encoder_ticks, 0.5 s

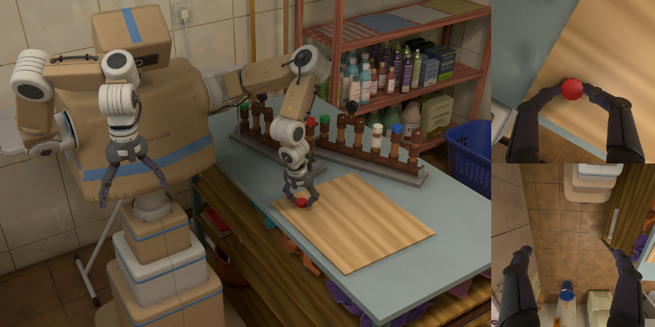R joints 149 3 -120 77 -85 60 61, 383 -144 1116, 0 0 -100, 0 100 0, 126, tips 0 -74 146, 0 74 147. L joints -55 144 33 121 -64 11 16, 294 393 825, -17 25 -95, 83 56 0, 30, tips 0 22 146, 0 -24 146. Torso joints 425. Base. Camera 1409 -399 1826, -75 40 -53, 49 87 -4
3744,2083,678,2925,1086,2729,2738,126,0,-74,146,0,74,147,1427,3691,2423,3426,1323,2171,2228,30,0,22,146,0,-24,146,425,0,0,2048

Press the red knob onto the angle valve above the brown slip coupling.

3744,2084,679,2926,1086,2729,2738,126,0,-74,146,0,74,147,1441,3691,2423,3432,1317,2179,2227,14,0,-6,132,0,17,124,425,0,0,2048
